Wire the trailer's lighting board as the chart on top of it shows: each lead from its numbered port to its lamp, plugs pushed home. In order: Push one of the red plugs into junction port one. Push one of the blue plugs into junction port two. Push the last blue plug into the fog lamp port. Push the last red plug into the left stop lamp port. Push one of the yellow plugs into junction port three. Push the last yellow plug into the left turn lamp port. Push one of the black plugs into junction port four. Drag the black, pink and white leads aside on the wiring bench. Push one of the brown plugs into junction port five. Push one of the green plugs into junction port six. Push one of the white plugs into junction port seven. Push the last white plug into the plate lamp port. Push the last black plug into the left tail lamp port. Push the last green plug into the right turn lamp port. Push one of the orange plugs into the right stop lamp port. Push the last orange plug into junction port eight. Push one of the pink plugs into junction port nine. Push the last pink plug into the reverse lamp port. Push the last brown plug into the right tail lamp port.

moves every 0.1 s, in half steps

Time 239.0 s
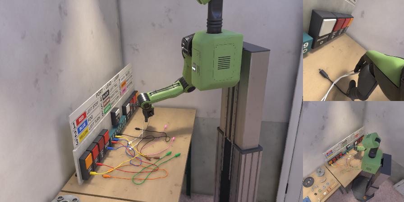C523 R491704648506600505524494597013t517527606i517567608m506543574r490540566e552641639

R532560471497536479500
R510556488495522485500
R498540496496508495500
R496522500
hold
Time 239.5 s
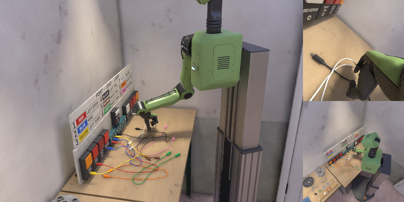C523 R495716644517599500540493591013t517527606i517567608m506543574r490540566e547647629

R500500500500500500500
hold
Rt500504500i500496500
R491504504499498502500t500502499i500498499
R480508509498496503500t500503500i500497500
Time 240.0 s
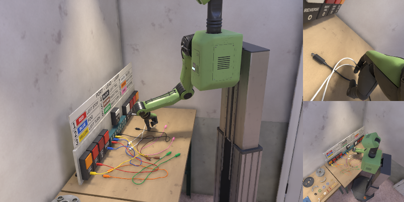C523 R494716644516599499540494592009t517529606i517565608m506543574r490540566e546647629

R475514513498496503500i500498499
R475522513498498503500t501503499i501495498m500500498r500501498
R485526509498502499500t500499500i500499500m500501500r500500501
R494526501498506496500t500502499i500497499m500500499r500500499
R501520498498506496500t500500501i500501501m500500501r500500501
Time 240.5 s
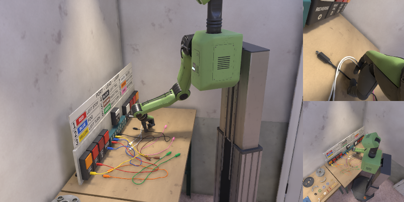C523 R490722646516599497540496591007t517531606i518562607m506544573r490540566e540647627

R501512498t500501500i500498500
R500506500500502500500t500499501i500501501m500500501r500500501
hold
hold
Ri500501500
Rt500504500i500496500
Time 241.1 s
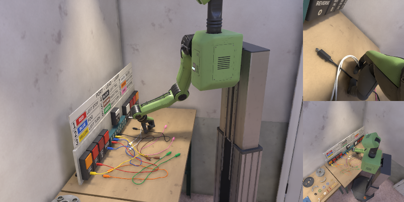C523 R490724646517598496542496591006t517531606i518562607m506543574r490540566e539647626

R500502500t500505500
R500504500
Ri500496500
Ri500496500
Ri500496501
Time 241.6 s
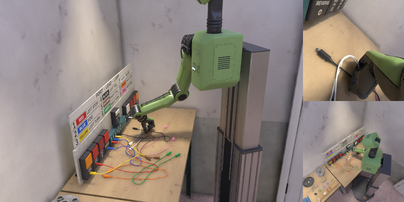C523 R490724646517599496542496591000t517537606i519556607m507543574r490540566e539647626

Rt500502501i500496501
Ri500496501
Rt500503500i500496500
Rt500504500i500496500
Rt500504500i500496500
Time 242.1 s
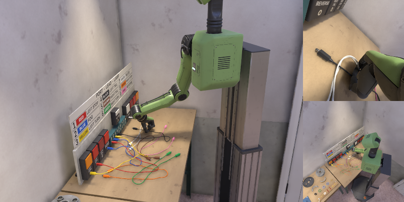C523 R490724646517599496542496591000t517539607i519553608m507543574r490540566e539647626

Rt500504500
Rt500500499i500499500
R503498499t501503498i501496498r500500499
R504490500500498500500t501507496i501494496m500500497r500500497
R514482497503494502500t501509495i501492495
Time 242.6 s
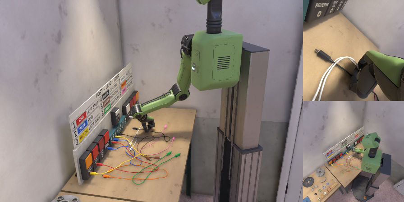C523 R490722646516599497541496591000t517539607i519552608m507543572r490540564e540647627

R528478494502494504500t501507496i501495497m500500497r500500497
R545482493504494505500t501504497i501496498m500500497r500500497
R554486489502496504500m500500497
R557490488502496504500m500500497r500500497
R557496488m500500497r500501498
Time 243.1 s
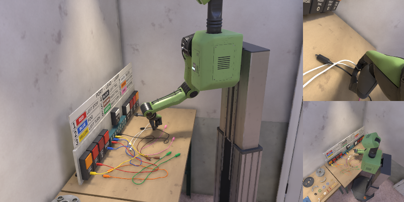C523 R503718644512599500537495593000t518539607i519552608m507544568r490540560e555646632

R557502488500500500500t500505498r500501498
R555508487498502499500m500501498
R550514489499502497500r500501499
R541518491498504496500
R530518493
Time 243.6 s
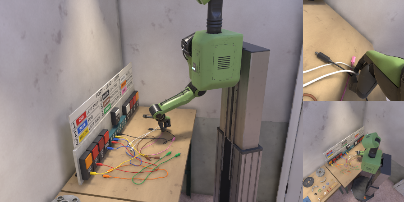C523 R517721641514599499538496592000t518539607i519552608m507545565r490542558e566644632

R522512495499502497500
R514506497
hold
R500500500500500500500
R498500499
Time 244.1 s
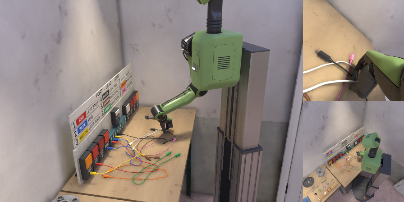C523 R519722641515599498539496592000t518539607i519552608m507545565r490542558e568644632

hold
hold
hold
R500502500t500503498i500498498m500500501
R500504500t500497499i499505499m500499504r500499503
Rt500490500i499512500m500500504r500499506
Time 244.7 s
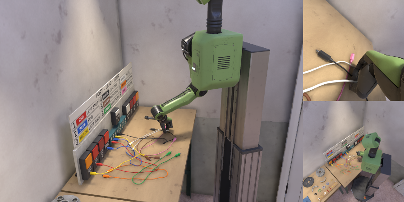C523 R519723641515599498539496592000t517539606i519553607m507544567r490542559e567644632

R500498500t500488501i498513500m499501505
R500490500r500499505
R500480500502498501500t500496500m500499505
R500468500503498502500m500500502
R500460500503496502500i500501500m500499501
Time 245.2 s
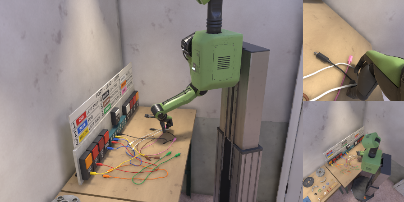C523 R519719641514599500538495592012t517528607i517566608m506544573r490540566e569643633

R501464498504496500500m500500501
R501472498
R500484500502498501500
hold
hold
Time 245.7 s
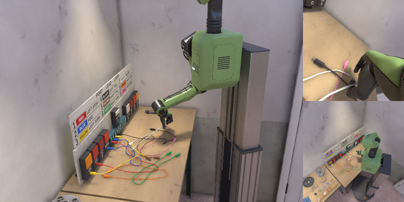C523 R519713641513599502536493593013t518528607i517567608m506544574r490540566e570641636

hold
hold
R497490508503496499500t500504500i500496500
R494480520504492500500t500505500i500495500
R488476530507488500500
R480474539508486498500i501495500
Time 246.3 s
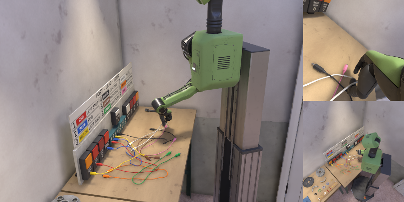C523 R517709645513599506531491595006t518532607i518563608m506544574r490540566e570639640

R470476545510488499500i501495500
R461480544509488501500t500501500i501495500
R456484543507490500500t500502500i500496500
R452488543507492500500t500503500
R448490538506496499500t500504500
